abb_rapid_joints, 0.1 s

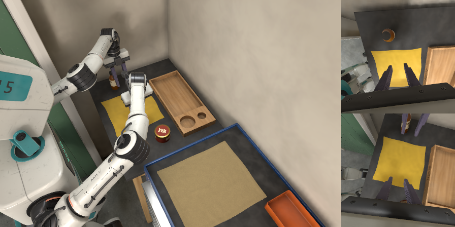R joints 112 -4 -106 62 -54 70 -28, 498 134 125, 2 31 -95, 100 -3 1, 41. L joints 117 -18 113 75 68 93 38, 522 332 125, -1 -19 -98, 100 -3 -1, 41. Torso joints 287. Camera 236 -576 1014, 33 52 -79, 83 -55 -1
T_ROB_R: MoveAbsJ [112.4,-3.8,-106.1,62.4,-54.1,69.7,-28.3], vmax, fine, tool0;
T_ROB_R: g_MoveTo 41.0;
T_ROB_L: MoveAbsJ [116.7,-18.4,112.7,75.4,68.3,93.2,37.8], vmax, fine, tool0;
T_ROB_L: g_MoveTo 41.1;
Set_torso [286.8];

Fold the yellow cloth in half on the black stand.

T_ROB_R: MoveAbsJ [112.5,-3.9,-107.2,63.7,-54.5,66.8,-23.1], vmax, fine, tool0;
T_ROB_L: MoveAbsJ [117.6,-18.2,115.3,75.7,67.0,91.6,34.4], vmax, fine, tool0;
